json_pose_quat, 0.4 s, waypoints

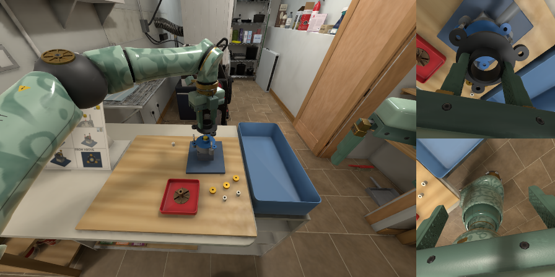R 382 -267 284, 0 0 -100, -32 -95 0, 110. L 598 88 202, 0 1 -100, 65 -76 0, 43. Camera 178 13 494, 75 12 -65, 16 -99 0
{"right": {"position": [0.382, -0.267, 0.284], "rotation": [0.002, -0.987, 0.163, 0.003], "gripper": 0.110}, "left": {"position": [0.598, 0.088, 0.202], "rotation": [0.004, -0.937, -0.348, -0.003], "gripper": 0.043}}

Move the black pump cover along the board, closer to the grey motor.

{"right": {"position": [0.382, -0.267, 0.285]}, "left": {"position": [0.556, 0.241, 0.193], "rotation": [0.005, -0.937, -0.348, -0.004], "gripper": 0.038}}
